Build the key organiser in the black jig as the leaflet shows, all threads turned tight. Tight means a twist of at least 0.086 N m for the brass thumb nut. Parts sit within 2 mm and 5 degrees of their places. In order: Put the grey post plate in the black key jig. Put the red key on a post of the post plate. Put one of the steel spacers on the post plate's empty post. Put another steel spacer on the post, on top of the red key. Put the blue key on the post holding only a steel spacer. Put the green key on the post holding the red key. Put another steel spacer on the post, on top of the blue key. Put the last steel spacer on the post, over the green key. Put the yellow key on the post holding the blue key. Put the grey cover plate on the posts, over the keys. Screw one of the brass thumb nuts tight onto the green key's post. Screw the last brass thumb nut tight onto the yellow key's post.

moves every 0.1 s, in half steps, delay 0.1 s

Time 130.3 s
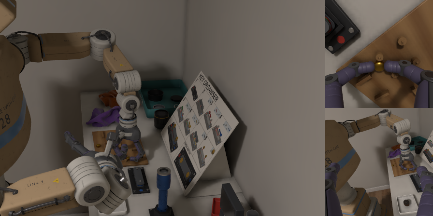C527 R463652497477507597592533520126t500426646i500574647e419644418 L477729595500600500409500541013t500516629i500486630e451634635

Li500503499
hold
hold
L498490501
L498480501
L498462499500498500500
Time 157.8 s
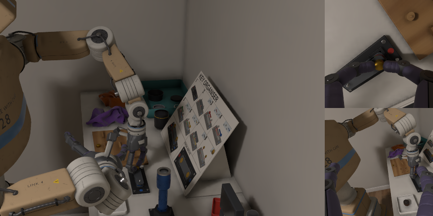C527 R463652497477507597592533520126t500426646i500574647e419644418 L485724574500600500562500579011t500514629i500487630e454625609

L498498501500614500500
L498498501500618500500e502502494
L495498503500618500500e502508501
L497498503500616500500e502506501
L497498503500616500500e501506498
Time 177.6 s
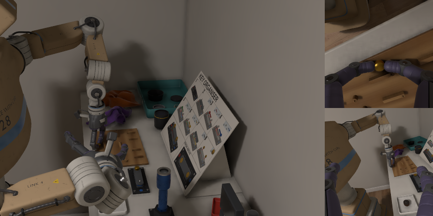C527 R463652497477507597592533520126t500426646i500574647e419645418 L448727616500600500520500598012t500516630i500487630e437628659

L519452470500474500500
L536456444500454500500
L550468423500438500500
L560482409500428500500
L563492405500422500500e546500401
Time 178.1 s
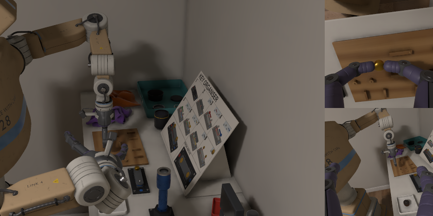C527 R463652497477507597592533520126t500426646i500574647e419645418 L459718599500600500474499597012t500515630i500487630e446623644

L563498407501422498500
L563498405499420498500
L563498405499420498500
L563498407499422498500e513510385
L563498407501422498500e505508377
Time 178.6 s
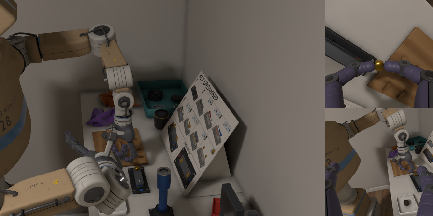C527 R463652497477507597592533520126t500426646i500574647e419645418 L477718573499600500415499553012t500515630i500487630e454626615

L561500415501426496500e495520376
L548508432499440496500
L536512452499456498500
L519514476499476498500
L506510493499492496500
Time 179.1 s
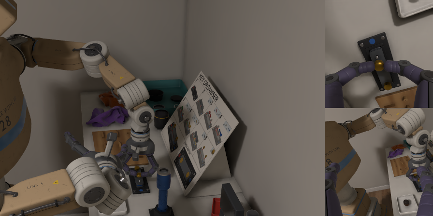C527 R463652496477507597592533520126t500426646i500574647e419645418 L489721556498600500400498508012t500515630i500487630e451633590

hold
hold
L497498503
hold
hold
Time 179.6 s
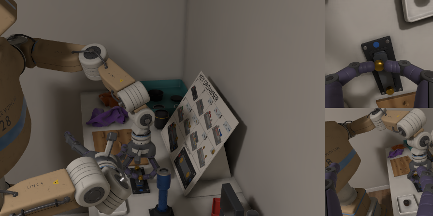C527 R463652497477507597592533520126t500426646i500574647e419645418 L489721555500600500400500507012t500515630i500487630e450633590

L495498505
hold
L495500505500486500500
L493504504500460500500
L491506504500458500500i500504498
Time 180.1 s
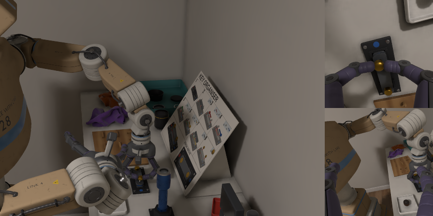C527 R463652497477507597592533520126t500426646i500574647e419645418 L489722556500600500400500493012t500515630i500487630e451635590

L492506506500478500500
L495506505
L495504503
L495502503500500500500
hold
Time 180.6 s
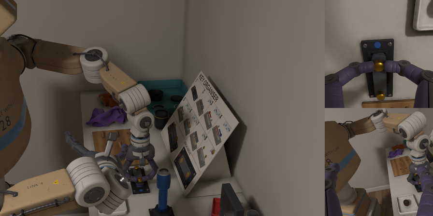C527 R463652497477507597592533520126t500426646i500574647e419645418 L488724556500600500401500483012t500515629i500487630e451636590

hold
L495498503500530500500t500497500i500505498
L495498503500562500500t500495498i500509496
L495498503498586499500t500494498i500510495
L495498503498600499500
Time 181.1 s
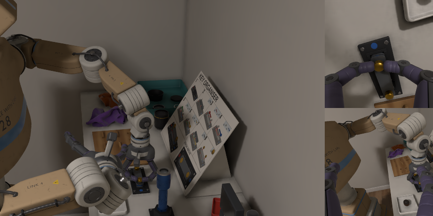C527 R463652497477507597592533520126t500426646i500574647e419645418 L488724556500600500403500523011t500514629i500487630e451635590

L497498503500606500500i500510495e494480492
L495498503500608500500
L495496503500608500500e498498493
L497496503499606502500
L497498503500608500500e497504495
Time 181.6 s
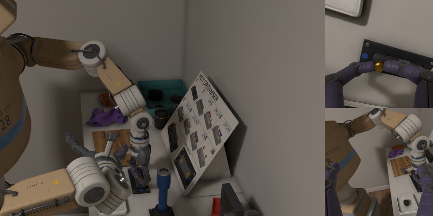C527 R463652497477507597592533520126t500426646i500574647e419644418 L488724556500600500469500595010t500514630i500487630e450631590

L495498503500610500500e499506496
L495496503500608500500e499506498
L497496503500610500500
L497498503500610500500e500506494
L495496503500610500500
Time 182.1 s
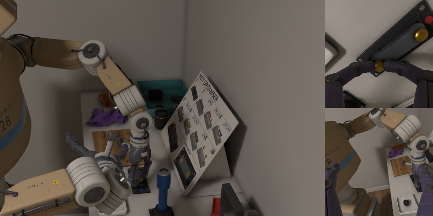C527 R463652497477507597592533520126t500426646i500574647e419645418 L488724556500600500565500576010t500514630i500488630e451631590

L495498503500610500500e501506496
L497496503500610500500
L497498503500612500500e499506496
L495496503500612500500e501508496
L497498503500608500500
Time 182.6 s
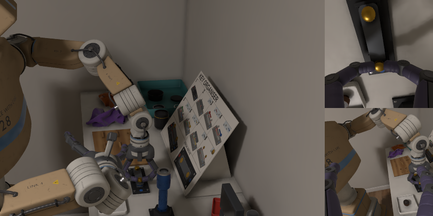C527 R463652497477507597592533520126t500426646i500574647e419645418 L488724556500600500599500483010t500514630i500488630e451631591

L497496503500608500500e500504494
L495496503500610500500e499508496
L497498503500610500500e497508495
L497498503500610500500e498506493
L497496503500610500500
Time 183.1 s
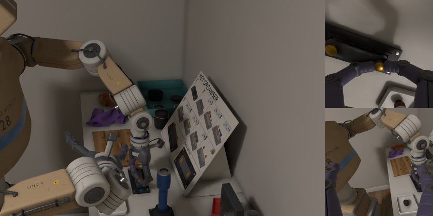C527 R463652497477507597592533520126t500426646i500574647e419645418 L489724556500600500536500407010t500514630i500488630e451631591

L497496503500610500500e500502492
L495496503500610500500e500510494
L497498503500610500500
L497498503500606500500
L497496503500592500500
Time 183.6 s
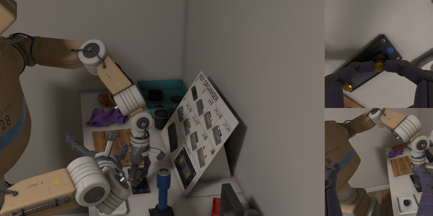C527 R463652497477507597592533520126t500426646i500574647e419645418 L489724556500600500439500421010t500514630i500488630e450629590

L497496503500574500500
L496498501500542500500
hold
L497496503
hold
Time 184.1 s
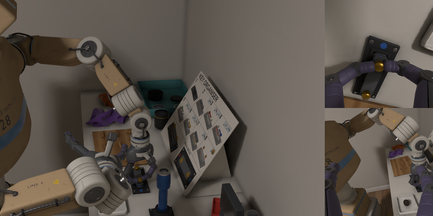C527 R463652497477507597592533520126t500426646i500574647e419645418 L489724556500600500415500447010t500514630i500488630e450627589

L497496503500500500500
hold
Lt500497498i500505498
L497498503500496500500t500499500i500501500
L497498503500478500500t500502500i500498500
L495496503498452499500t500504500i500496500
L495496503498424499500t500504500
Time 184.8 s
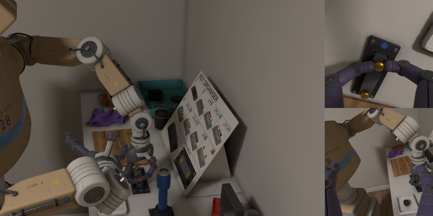C527 R463652497477507597592533520126t500426646i500574647e419645418 L489724556500600500422500437014t500516630i500486631e450628590

L497498503500400500500
L497498503500388500500i500498500
L495498503500388500500
L495498503500386500500
L495498503500384500500
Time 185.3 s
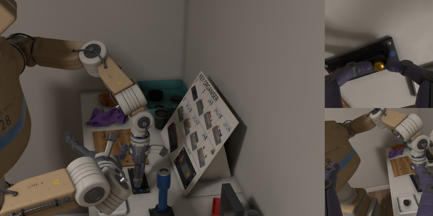C527 R463652497477507597592533520126t500426646i500574647e419644418 L488724556500600499507499400020t500519630i500482631e451633592

L495496503502384499500
L495496503502386501500
L493498502500384500500e498508493
L493498502501384498500e499498496
L495496503501384498500
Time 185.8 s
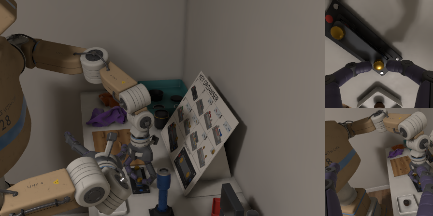C527 R463652497477507597592533520126t500426646i500574647e419645418 L488724556500600500591500460021t500519630i500482631e451636591

L497496503500382500500e495504488
L497498503500386500500e495498486
L496496501500386500500e495500488
L495496503500386500500e496502491
L497498503501386498500
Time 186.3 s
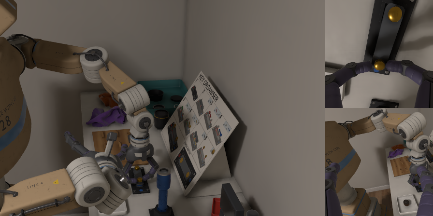C527 R463652497477507597592533520126t500426646i500574647e419645418 L488724556500600500577500563021t500519630i500482631e451636590

L497498503501388498500e496504491
L495498503498384499500e499500496
L495496503498382499500e499500498
L496496505500386500500e499502489
L496496505500386500500e498504491
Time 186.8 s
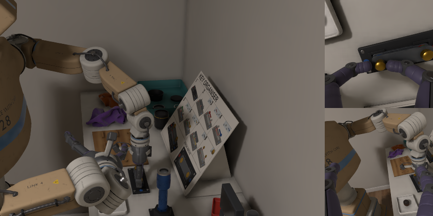C527 R463652497477507597592533520126t500426646i500574647e419645418 L488724556500600500481500598021t500519630i500482631e451636590

L497496503501384498500e496506493
L497498503501384498500e498500491
L495498503500384500500
L495496505498394499500e501504498
L495498505498408499500
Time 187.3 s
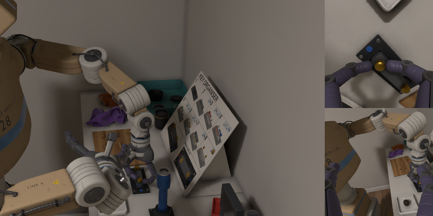C527 R463652497477507597592533520126t500426646i500574647e419645418 L489724556499600500405499530021t500519630i500482631e451637590

L496498505500436500500
L495500503500472500500
hold
L495496505
hold
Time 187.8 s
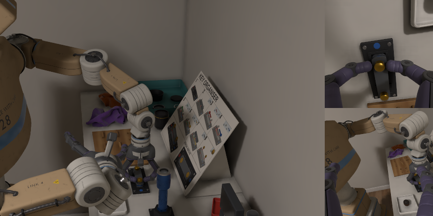C527 R463652497477507597592533520126t500426646i500574647e419644418 L489724556500600500400500492021t500519630i500482631e450638590

hold
hold
hold
L493496504
hold
hold
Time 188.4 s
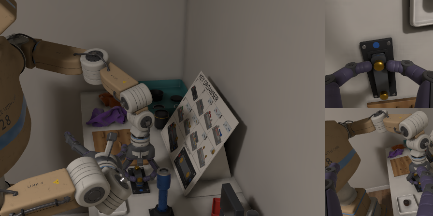C527 R463652497477507597592533520126t500426646i500574647e419644418 L488724556500600500400500493021t500519630i500482631e451637591

hold
L497498503500502500500t500494500i500505500
L496498505500504500500
L495498505500506500500t500495500i500505500
L495498503500512500500t500501499i500501499
L495498503500534500500t500499498i500505497
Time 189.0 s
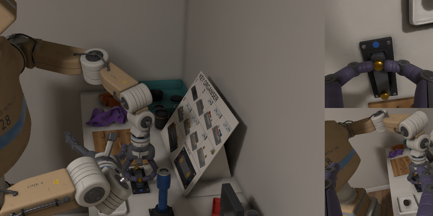C527 R463652497477507597592533520126t500426646i500574647e419644418 L489724556499600500400499497013t500514631i500485631e451637590

L495498503500562500500t500497497i500508495
L495496503500588500500t500495497i500510495
L495496503500604500500i500508496e499478496
L495496503500614500500t500494497i500509496
L495496505500614500500
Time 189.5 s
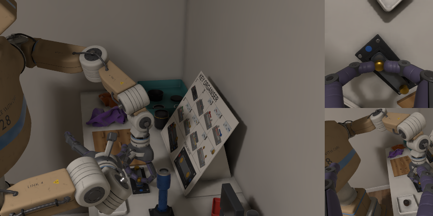C527 R463652497477507597592533520126t500426646i500574647e419645418 L488724556500600501424499565011t500515629i500487630e451633590

L495496503498612499500
L497498503499614502500e498498493
Re505498504 L497498503500614500500e498508493
L495496503500612500500e499508498
L495496503500612500500
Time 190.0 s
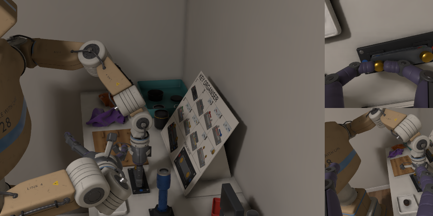C527 R463652496477507597592533520126t500426646i500574647e419645418 L488724556500600500520500598011t500514629i500487630e451630591

L495500503500614500500e497504495
L495496503500616500500e499504498
L495496505499614502500e501508496
L495496503500612500500
L497498503500614500500e498506493
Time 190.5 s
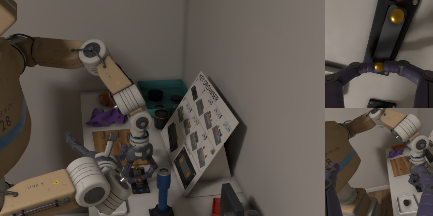C527 R463652497477507597592533520126t500426646i500574647e419645418 L488724556500600500596500530010t500514629i500487630e451630591

L497496503500616500500e500510494
L497498503500616500500
L497498503500614500500e500502492
L495496505500614500500e501508498
L497496503500614500500e497506495
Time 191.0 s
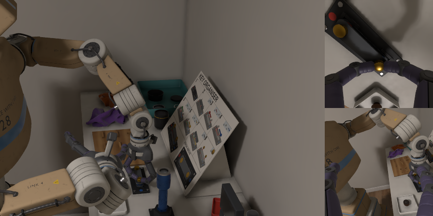C527 R463652497477507597592533520126t500426646i500574647e419645418 L488724556500600500571500430010t500514629i500487630e451630591

L497496503500614500500e498506493
L497496503500614500500
L497498503500612500500e498506493
L497498503500614500500
L497498503499610502500
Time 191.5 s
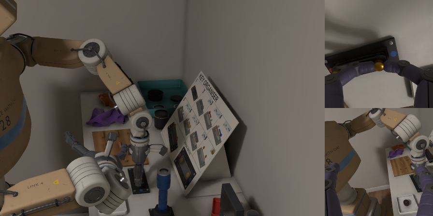C527 R463652497477507597592533520126t500426646i500574647e419645418 L488724556500600500473500404010t500514629i500487630e451630591

L497496503499598502500
L497496503500580500500
L497496503500546500500
hold
L497498503498502499500
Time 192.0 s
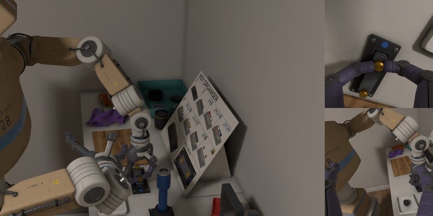C527 R463652497477507597592533520126t500426646i500574647e419645418 L488724556499600501418500443010t500514629i500487630e450626589

hold
hold
L495496503500496500500t500496499i500507496
L495496503500490500500t500499500i500503499
L497498503500466500500t500501500i500499500
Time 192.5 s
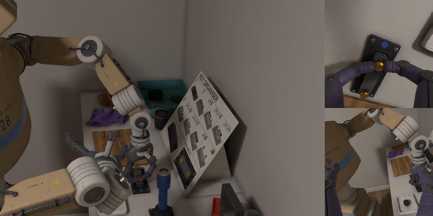C527 R463652497477507597592533520126t500426646i500574647e419645418 L488724556500600500419500442011t500514629i500487630e450626590

L497498503500436500500t500503499i500497500
L497496503500412500500t500504499i500496499
L496496501501394498500
L495498503501386498500t500501500i500497500
L495498503500386500500t500500501
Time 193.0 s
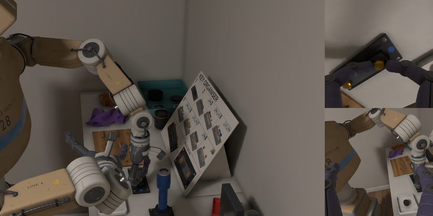C527 R463652497477507597592533520126t500426646i500574647e419645418 L488724556500600500480500402019t500519629i500483630e451631591

L497498503500386500500
L495498503501386498500
L495498503501386498500
L495496503500386500500e498510491
L495498503500384500500
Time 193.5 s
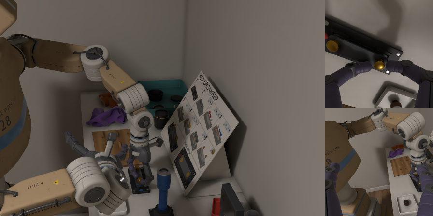C527 R463652497477507597592533520126t500426646i500574647e419645418 L488724556500600500577500436021t500519630i500482630e451636592

L495496503501388498500e497502495
L495498503500388500500e496498493
L497496503500386500500e497500489
L496496501500384500500e497504489
L496498501501384498500e496504491
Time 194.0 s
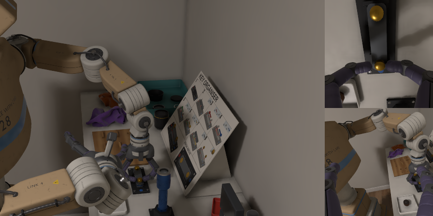C527 R463652497477507597592533520126t500426646i500574647e419645418 L488724556500600500593500536021t500519630i500482630e451636591

L497498503501386498500
L497498503498386499500e500502494
L495498503498384499500
L495496503500386500500e497500489
L497498503500386500500e495498488
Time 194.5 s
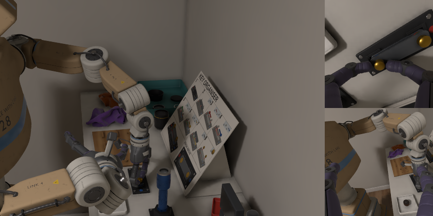C527 R463652497477507597592533520126t500426646i500574647e419645418 L488724556500600500511500599021t500519630i500482630e451636591

L497496503500388500500
L495496505500386500500e498504493
L495498505501386498500e499500496
L497498503501384498500e498500493
L497498503498390499500
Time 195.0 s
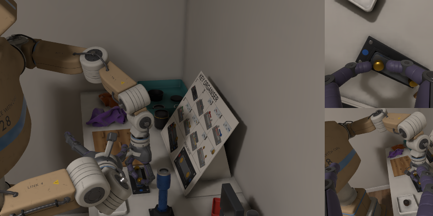C527 R463652497477507597592533520126t500426646i500574647e419645418 L488724556500600501418499558021t500519630i500482630e451636590

L495496503498402499500
L496496505500422500500
L495498505500454500500
hold
hold
